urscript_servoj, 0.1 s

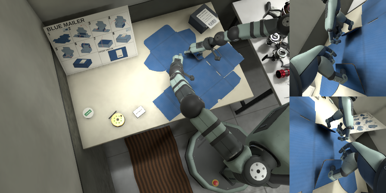R joints 95 32 48 82 9 -3 -79, 591 -129 40, 7 7 -100, 70 70 9, 31, tips 12 9 91, 13 69 91, 5 36 62, -8 34 56. L joints 98 0 28 66 -7 -6 -54, 605 -29 42, 7 -9 -99, -59 80 -11, 31, tips 12 -9 91, 13 -69 91, 5 -37 62, -8 -33 56. Torso joints 757. Base. Camera 328 475 1291, 21 -19 -96, -69 -72 -1
servoj([1.6616, 0.5663, 0.8330, 1.4336, 0.1569, -0.0455, -1.3799]) # right
rq_move(156) # right
set_thumb([0.012, 0.009, 0.091]) # right
set_index([0.013, 0.069, 0.091]) # right
set_middle([0.005, 0.036, 0.062]) # right
set_ring([-0.008, 0.034, 0.056]) # right
servoj([1.7186, 0.0037, 0.4930, 1.1576, -0.1176, -0.1046, -0.9371]) # left
rq_move(156) # left
set_thumb([0.012, -0.009, 0.091]) # left
set_index([0.013, -0.069, 0.091]) # left
set_middle([0.005, -0.037, 0.062]) # left
set_ring([-0.008, -0.033, 0.056]) # left
set_torso([0.757])
set_base([0.000, 0.000, 0.0000])

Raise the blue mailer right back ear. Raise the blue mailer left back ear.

servoj([1.7065, 0.5878, 0.8282, 1.4825, 0.1768, -0.0396, -1.3737]) # right
rq_move(158) # right
set_thumb([0.012, 0.008, 0.090]) # right
set_ring([-0.008, 0.033, 0.055]) # right
servoj([1.7183, 0.0036, 0.4932, 1.1584, -0.1179, -0.1029, -0.9373]) # left
rq_move(158) # left
set_thumb([0.013, -0.008, 0.090]) # left
set_index([0.013, -0.070, 0.091]) # left
set_base([0.000, 0.000, 0.0001])
